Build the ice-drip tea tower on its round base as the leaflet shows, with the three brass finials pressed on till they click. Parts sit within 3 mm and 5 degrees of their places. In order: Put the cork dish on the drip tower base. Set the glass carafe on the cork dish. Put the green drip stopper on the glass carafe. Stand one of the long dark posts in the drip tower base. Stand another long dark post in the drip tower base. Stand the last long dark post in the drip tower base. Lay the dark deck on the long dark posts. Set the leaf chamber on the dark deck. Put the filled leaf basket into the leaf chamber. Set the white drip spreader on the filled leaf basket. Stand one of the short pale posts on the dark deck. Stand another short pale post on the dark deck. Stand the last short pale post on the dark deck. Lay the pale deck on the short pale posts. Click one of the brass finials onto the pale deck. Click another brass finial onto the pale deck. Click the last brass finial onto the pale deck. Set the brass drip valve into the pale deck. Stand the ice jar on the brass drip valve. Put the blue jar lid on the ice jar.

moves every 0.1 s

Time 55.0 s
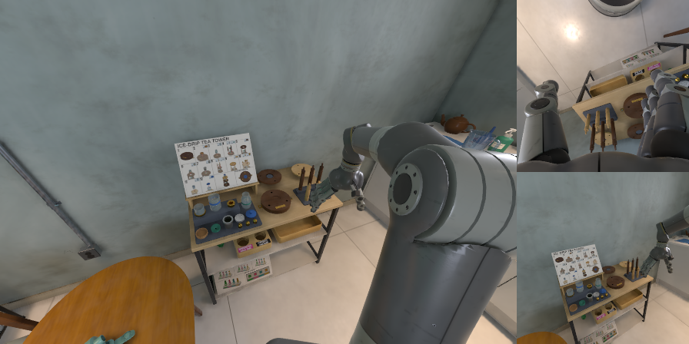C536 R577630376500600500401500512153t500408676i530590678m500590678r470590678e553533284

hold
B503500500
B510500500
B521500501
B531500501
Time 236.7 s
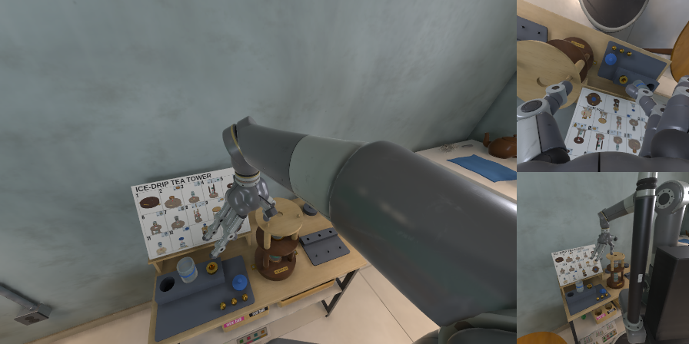C536 R491612335499600500419499441093t500434676i530625657m500551678r470619662e538527250

R468498471499492501500t500510500m500488500
R469500472499493501500t500510500m500488500
R469503472499493501500t500510500m500488500
R470510473499492501500t500510500m500488500
R472518475499492501500t500510500m500489500
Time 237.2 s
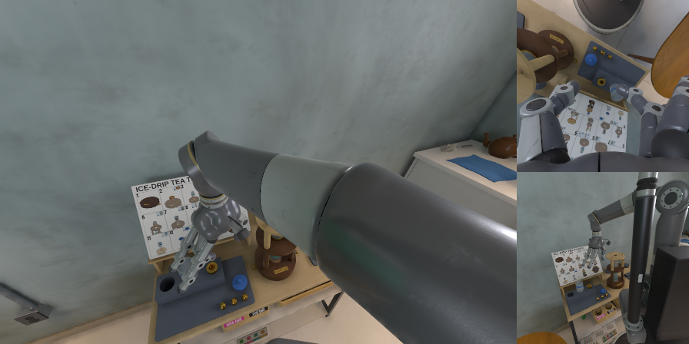C536 R474615319499600498429498430061t500448676i530625657m500533678r470619662e538527246

R477526480500492501500t500511500m500495500
R484534485500492501500t500512500m500496500
R490539491499492501500t500512500
R495542496499492501500t500513500
R499543499500492501500t500501499m500498499
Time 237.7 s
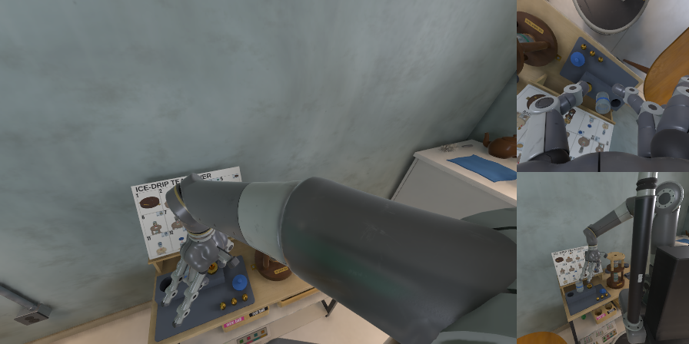C536 R467635313499600497441497420040t500464676i530625657m500527678r470619662e536527253

R501542500500493501500t500504499i500499501m500492498r500504496
R501542501500493501500t500505499i500500499m500500501r500505495
R501543501500492501500t500505500m500502501
R501543500500492501500t500505500i500501499
R500542500500492501500t500502500m500497499
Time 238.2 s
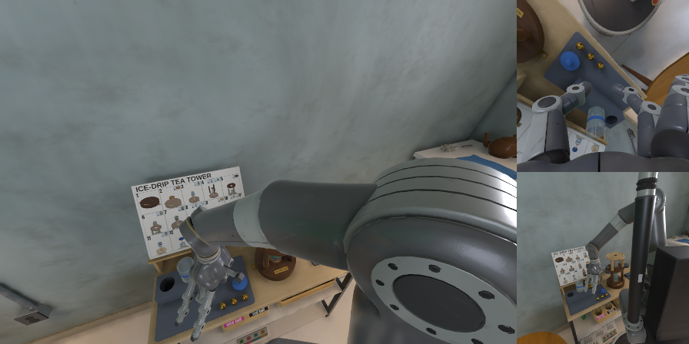C536 R467659313499600496453496412034t500469676i530621660m500526678r470619662e532529269

R500542501500492501500t500502500i500505496m500501500r500505496
R501543501500493501500
R501541501500493501500i500502498r500505496
R501536500500493501500r500504497
R501527500501495501500
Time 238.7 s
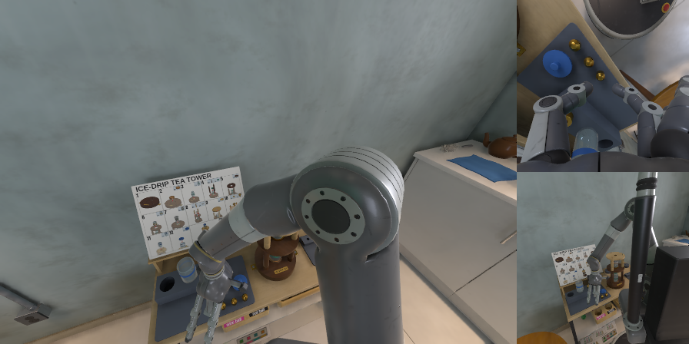C536 R467681313499600495466494406033t500470676i530624657m500527678r470624658e525535287

R501517500501497500500
R500509500500498500500
R500505501
hold
hold
R500500500
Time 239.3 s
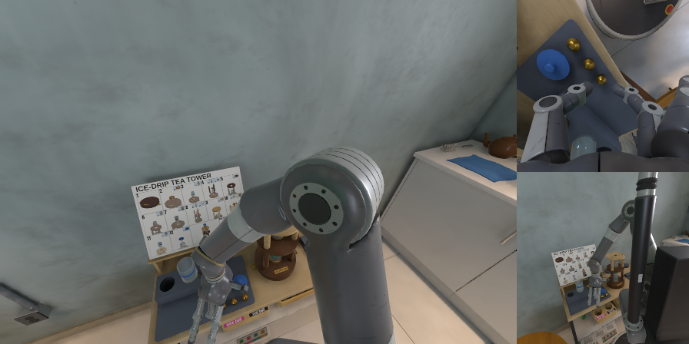C536 R467685313498600495468495405033t500470676i530625657m500527678r470624658e523538292

hold
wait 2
R501508500
R501516499
R500517499
R500514499
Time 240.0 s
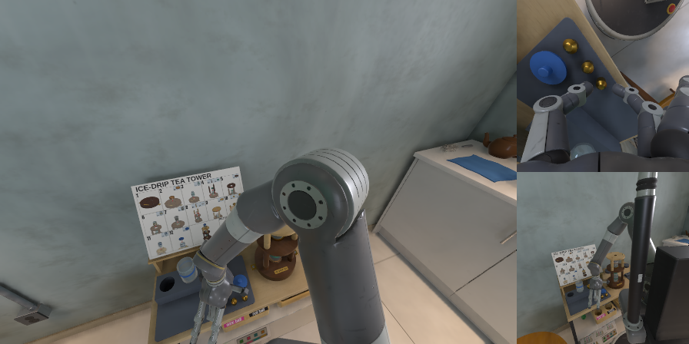C536 R467691313499600495468494405033t500470676i530625657m500527678r470624658e520540295

R501509500
R500504500
hold
R500501500
hold
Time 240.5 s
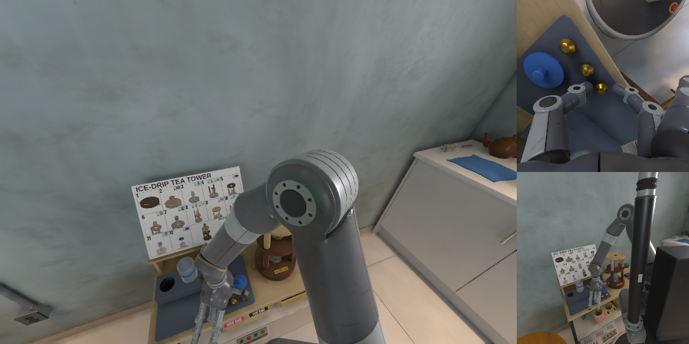C536 R467694313499600495468495405033t500470676i530625657m500527678r470624658e518542297

hold
Rt500504500m500496500
Rm500495500
Rt500504500m500495500
Rt500504500m500495500
Rt500504500m500495500
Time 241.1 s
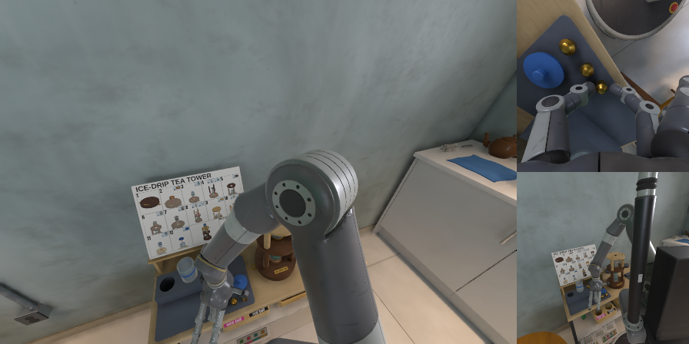C536 R467694313499600495468495405024t500475676i530625657m500521678r470624658e518542297

Rt500504500m500495500
Rt500504500m500495500
Rt500502499m500496498
Rt500506498i500495504m500489496r500498502
Rt500511496i500493506m500483493r500494505
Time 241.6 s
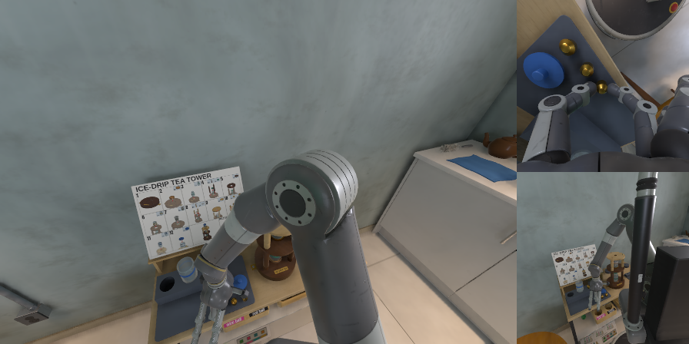C536 R467694313499600495468495405017t500477676i530622659m500517678r470623659e518542297

R500498500t500512495i500493506m500482492r500491508
R500490500500501500500t500513495i500492506m500482492r500491507
R500480500500502500500i500492506r500492506
R500468499500505500500t500512496i500492506r500494504
R500457500500508500500i500492505
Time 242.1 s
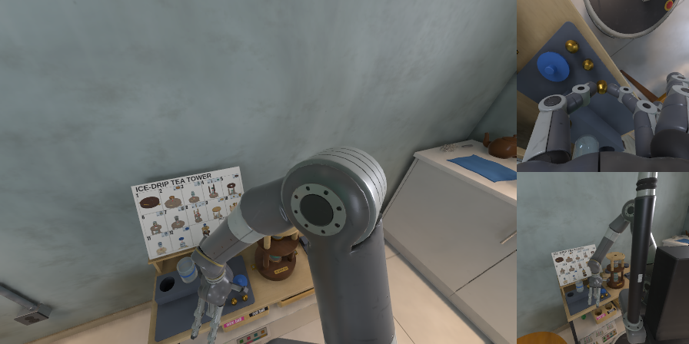C536 R467682313498600495463495407016t500478675i530610668m500517678r470607671e523537291

R500451500500509500500i500492505
R500448500500509500500i500493504r500502498
R500447500500509500500i500493504
R500448500499510500500
R501448502499510499500
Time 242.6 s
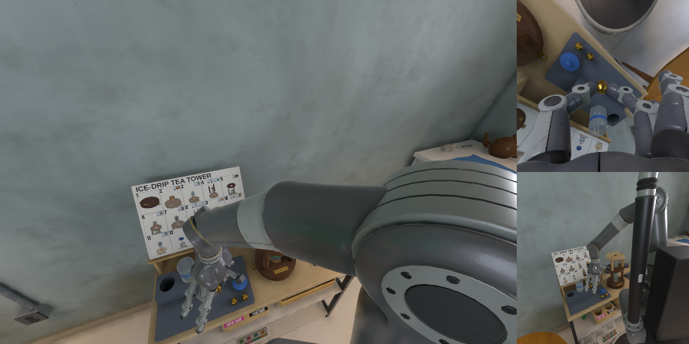C536 R467654313497600496446495416016t500478675i530600674m500517678r470602674e533529267

R502448504499509499500i500497501
R507450509499510500500
R512453516499510500500
R517458524499509499500i500497501
R522464531500510499500
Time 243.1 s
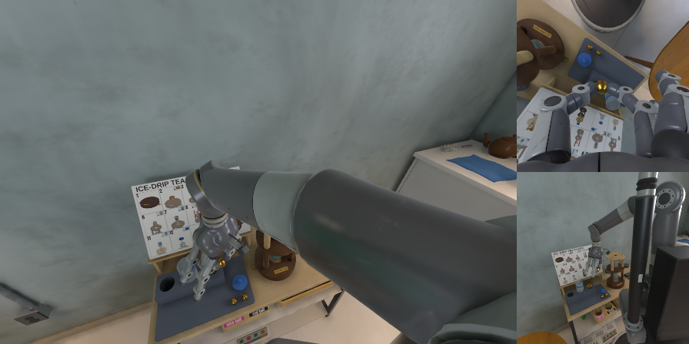C536 R474628322496600496432494427016t500478675i530596676m500517678r470602674e537527253

R526471536500510499500
R528477538499510499500
R529481540500510499500
R530482540500509499500
R530482539500509500500
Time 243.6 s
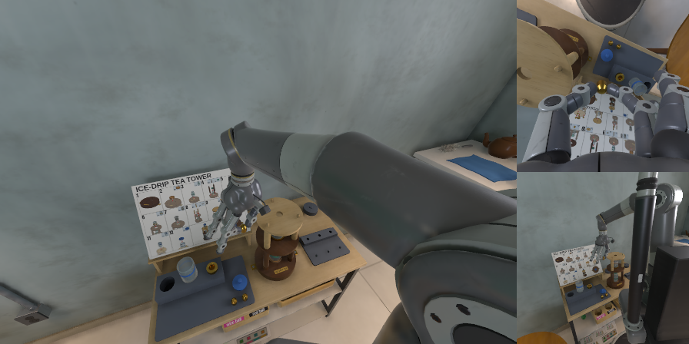C536 R490615343496600497420494441016t500478675i530595676m500517678r470602674e538527258

R530483541500510500500
R529483540500510499500
R529483539501509499500
R529483539501509500500
R529485538500510500500
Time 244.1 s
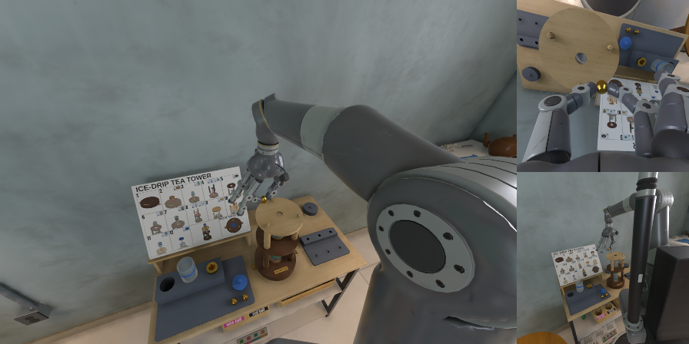C536 R506606365495600497410494457016t500478675i530595676m500517678r470602674e540529272

R526500534500509499500
R520515527501508500500
R511519516501506500500
R504515505501503500500
R500510499
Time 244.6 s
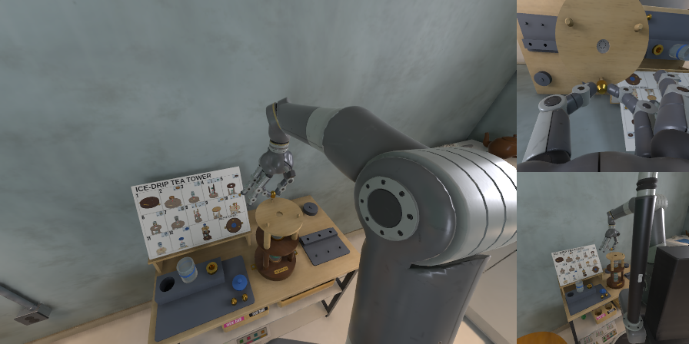C536 R514612375495600498406494467016t500478675i530595676m500517678r470602674e541532281

R499504499
R500501500
R500501500
hold
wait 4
R500503500t500518493i500501500m500474488r500507496
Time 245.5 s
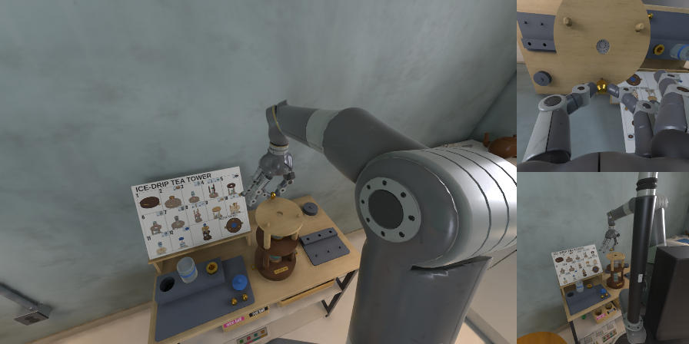C536 R513613375495600499406495467016t500478675i530595676m500517678r470602674e541532281

R499507499t500520492i500501500m500471486
R499508499i500499500m500470486
R500506500m500470485r500503498
R501506500
R501507500500501500500
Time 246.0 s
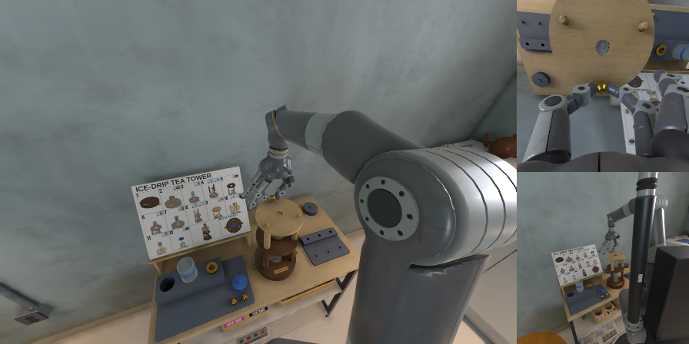C536 R513617375495600499406495467015t500479675i530594676m500517678r470606672e541532281

R500507500
R499507500
R500507500
R500509500
R500510500
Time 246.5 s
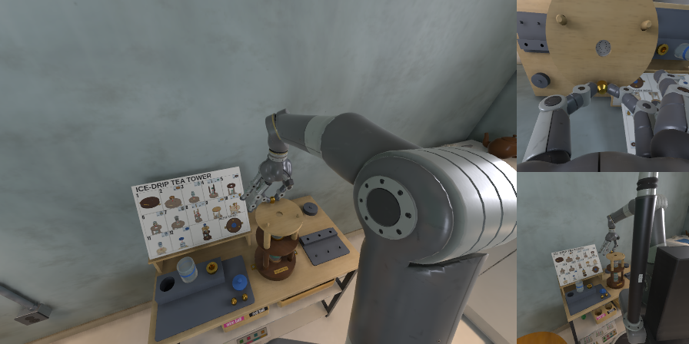C536 R513619375495600499406495468015t500479675i530594676m500517677r470606672e541532282

hold
R500506500
R500502500
R500500500
R500498500
R500497500
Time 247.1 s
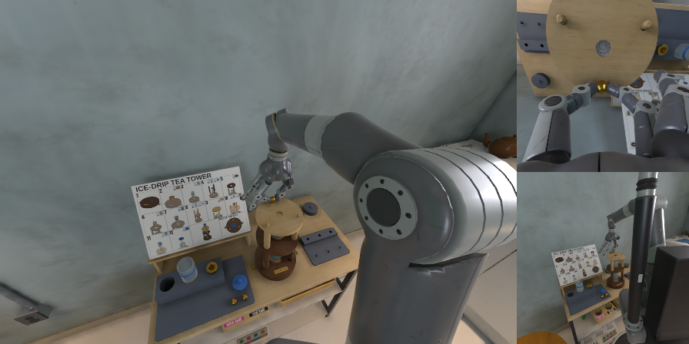C536 R513619375495600499406495468015t500479675i530594676m500517677r470606672e541532282

hold
hold
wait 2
R500500500
R500501500
R500502500
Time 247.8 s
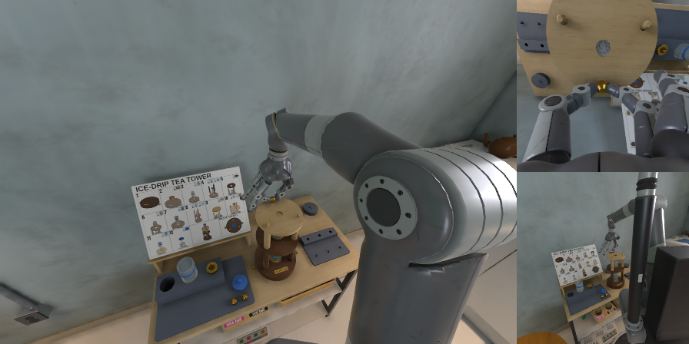C536 R513619375495600499406495468015t500479675i530594676m500517677r470606672e541532282

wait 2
Rt500515495m500477490r500502499
R500499499t500505498m500492497r500501500
Rt500499500m500501500
Rt500498500m500502500r500499501
Rt500497500m500502500
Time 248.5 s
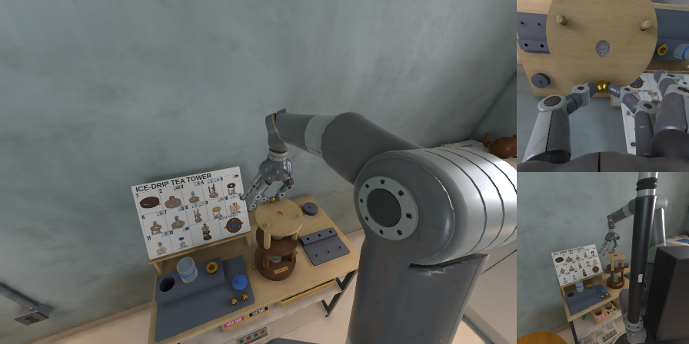C536 R513619375495600499406495468019t500477675i530594676m500519678r470606672e541532282

Rt500496500m500503500
Rt500493500i500514493m500507500r500510493
Rt500496500i500520489
Rr500509493
Ri500515490r500508493
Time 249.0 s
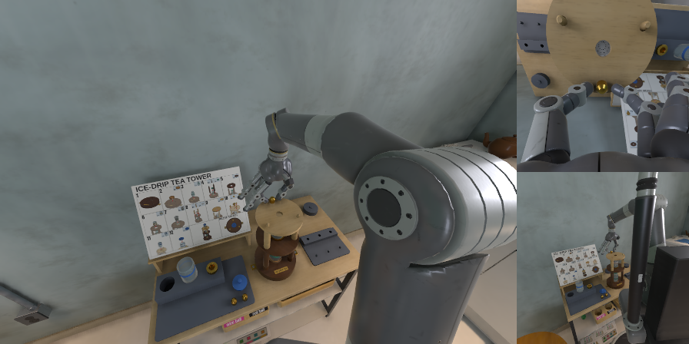C536 R513619375495600499406495468032t500471676i530611667m500526678r470614666e541532282

Ri500512491r500509492
R500499500i500509493r500509493
R500497500i500505496
R500490500500498500500
R499482497500497500500
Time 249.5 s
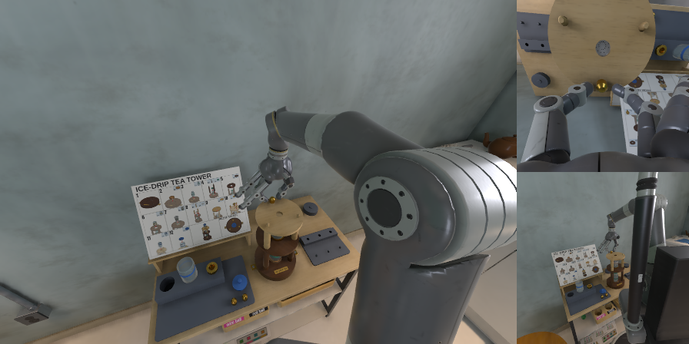C536 R513616375495600499406495466032t500471676i530625657m500527678r470625657e541532281

R494474488500495500500
R489471477500494500500
R484482465500493499500
R480497458499492499500
R477505454499492500500
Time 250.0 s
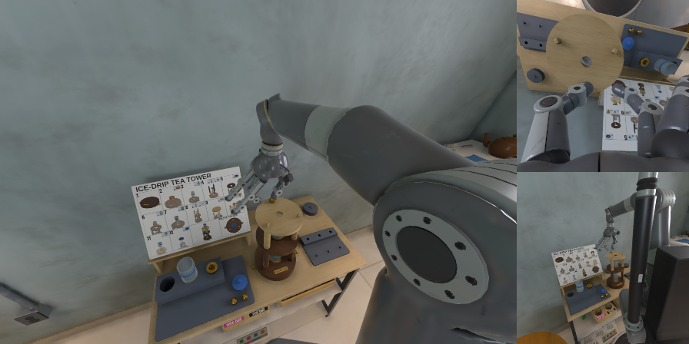C536 R506607360496600498411495455032t500471676i530624657m500527678r470625657e540528268

R477508454499492500500
R479509454499492500500
R478511454499492500500
R479515456499493500500
R480520458499493500500
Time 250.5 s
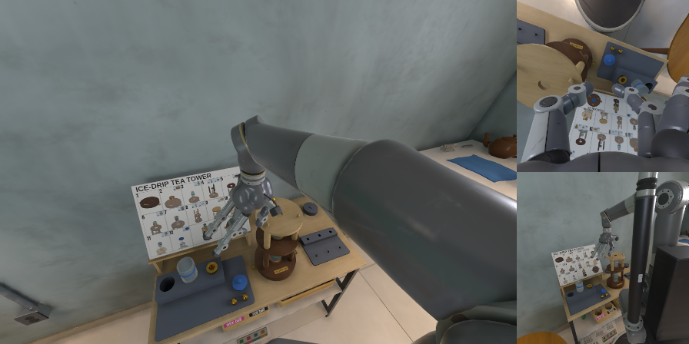C536 R494613335496600497419495442032t500471676i530624657m500527678r470625657e538527248

R483529465500492500500
R486538471500492501500
R491545480499492501500
R495548489499492500500
R498550496500492500500
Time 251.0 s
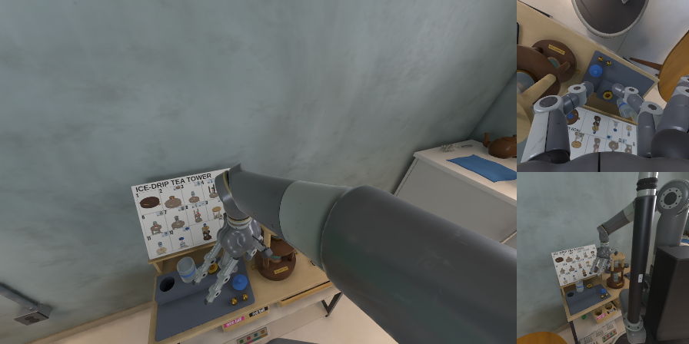C536 R487635320497600496428495430032t500471676i530624657m500527678r470625657e538527246

R500551499500492501500
R500551500500492501500
R500551501501492501500
R500552501501492501500
R501551501501493501500
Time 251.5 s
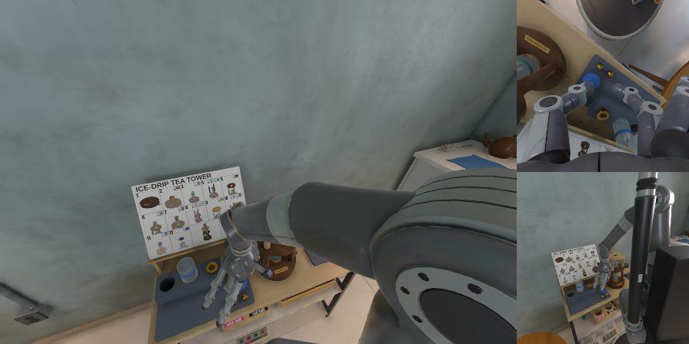C536 R487664320498600495440495420032t500471676i530624658m500527678r470625657e535528267

R500548501501493501500
R500543501501493501500
R500532501500495500500
R500519501500497500500
R501509501
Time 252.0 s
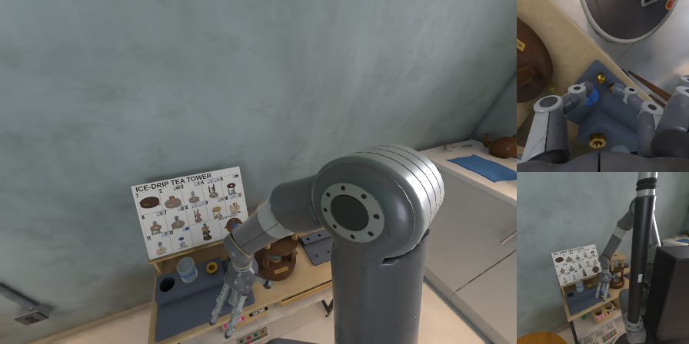C536 R487684320498600495449494414032t500471676i530624658m500527678r470625657e531534286

R501504500
R500502500
R500501500
hold
hold
hold
